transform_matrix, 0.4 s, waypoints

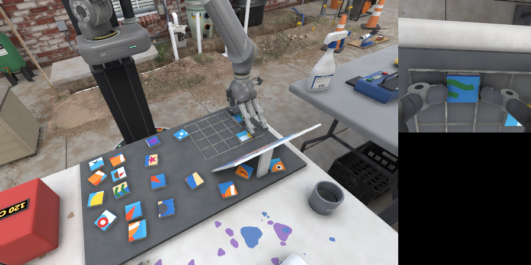R 545 384 27, 6 -1 -100, 100 -5 6, 45, tips 0 -35 158, 30 123 158, 0 33 161, -30 122 159. Base. Camera 1075 -62 590, -66 30 -69, 48 87 -8
matrix: 0.047 0.997 0.059 0.545 0.999 -0.047 -0.005 0.384 -0.002 0.059 -0.998 0.027; gripper: 0.045; thumb: 0.000 -0.035 0.158; index: 0.030 0.123 0.158; middle: 0.000 0.033 0.161; ring: -0.030 0.122 0.159
base: 0.000 0.000 0.000

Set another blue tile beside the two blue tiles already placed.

matrix: 0.037 0.997 0.068 0.545 0.999 -0.036 -0.006 0.384 -0.003 0.068 -0.998 0.034; gripper: 0.050; thumb: 0.000 -0.037 0.159; index: 0.030 0.124 0.158; middle: 0.000 0.036 0.162; ring: -0.030 0.125 0.156
